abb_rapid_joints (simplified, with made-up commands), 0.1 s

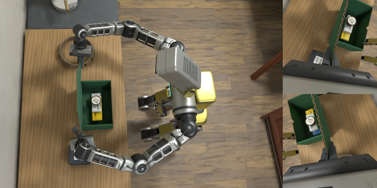R joints 83 35 -57 61 -82 95 -56, 576 -198 174, 7 53 -85, 99 -12 0, 2. L joints 81 32 -50 59 -88 99 -57, 581 193 176, 6 -52 -85, -99 -11 -1, 2. Torso joints 316. Base. Camera 476 473 1650, -14 -31 -94, -99 9 12
T_ROB_R: MoveAbsJ [82.9,35.4,-56.6,60.9,-82.2,95.5,-56.3], v10, fine, tool0;
T_ROB_R: g_MoveTo 2.4;
T_ROB_L: MoveAbsJ [80.9,31.8,-49.9,58.7,-88.3,99.0,-57.0], v10, fine, tool0;
T_ROB_L: g_MoveTo 2.4;
Set_torso [316.0];
Set_base [0.0,0.0,0.0];

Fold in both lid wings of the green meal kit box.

T_ROB_R: MoveAbsJ [80.4,40.5,-56.0,72.6,-83.6,90.5,-42.4], v500, fine, tool0;
T_ROB_R: g_MoveTo 0.0;
T_ROB_L: MoveAbsJ [77.6,36.6,-49.0,70.5,-89.3,94.8,-43.1], v500, fine, tool0;
T_ROB_L: g_MoveTo 0.0;
Set_base [0.0,-0.1,0.0];
